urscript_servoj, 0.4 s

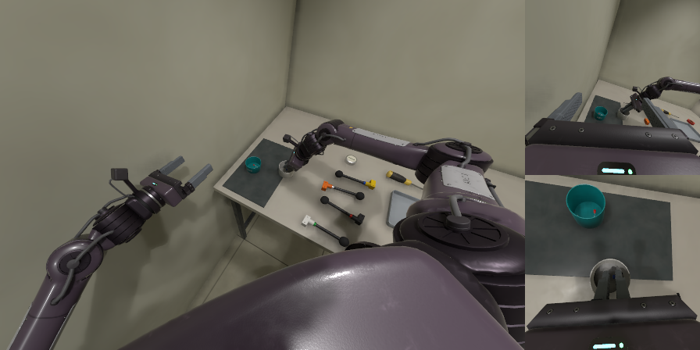R joints 51 66 -68 88 -48 -9 -124, 564 -343 54, 42 20 -89, 69 -71 16, 10. L joints 4 40 -19 126 -27 -6 -120, 494 22 292, 59 -80 -7, -77 -59 25, 110. Torso joints 762. Camera 122 -30 662, 56 -24 -79, -39 -92 0
servoj([0.8980, 1.1503, -1.1837, 1.5384, -0.8387, -0.1522, -2.1695]) # right
rq_move(232) # right
servoj([0.0768, 0.6962, -0.3399, 2.1987, -0.4771, -0.1131, -2.0977]) # left
rq_move(0) # left
set_torso([0.762])

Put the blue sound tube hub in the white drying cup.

servoj([0.9652, 1.3102, -1.1063, 1.7000, -0.9863, -0.0929, -2.0918]) # right
